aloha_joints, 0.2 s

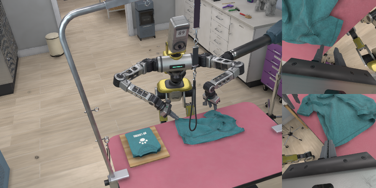R joints 97 50 -112 109 -69 24 -29, 464 -60 922, 24 73 -64, 95 -32 0, 2. L joints 101 39 -101 100 -80 102 7, 413 205 948, -18 24 -96, -80 -60 0, 33. Torso joints 374. Base. Camera 1964 -279 2189, -82 -1 -57, 5 100 -8
[1.770, 0.681, -1.768, 1.746, -1.392, 1.774, 0.117, 0.30, 1.685, 0.867, -1.960, 1.911, -1.196, 0.426, -0.508, 0.02, 0.374, 0.000, 0.000, 0.000]

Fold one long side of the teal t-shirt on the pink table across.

[1.730, 0.697, -1.787, 1.784, -1.430, 1.731, 0.141, 0.30, 1.686, 0.867, -1.961, 1.911, -1.197, 0.426, -0.506, 0.01, 0.374, 0.000, 0.000, 0.000]
